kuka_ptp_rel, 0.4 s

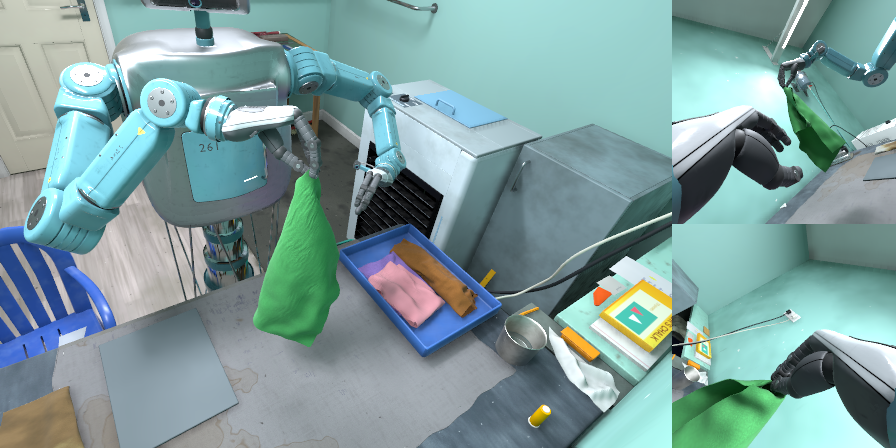R joints 69 22 -38 117 46 -63 10, 508 11 501, 58 42 -70, 32 67 67, 0, tips 15 38 125, 21 48 125, 2 47 126. L joints -32 69 4 119 8 35 57, 366 241 252, 42 -74 -53, -45 34 -83, 36, tips 15 -22 124, 21 -72 125, 4 -72 125. Torso joints 377. Base. Camera 945 -253 814, -62 46 -64, 53 84 9

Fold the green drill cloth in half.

R: PTP_REL {A1 2.58, A2 0.81, A3 1.33, A4 -4.47, A5 11.06, A6 2.83, A7 -7.86}
L: PTP_REL {A1 13.30, A2 -1.05, A3 -13.84, A4 -4.48, A5 3.39, A6 1.88, A7 10.16}
L: GRIP(36.0)
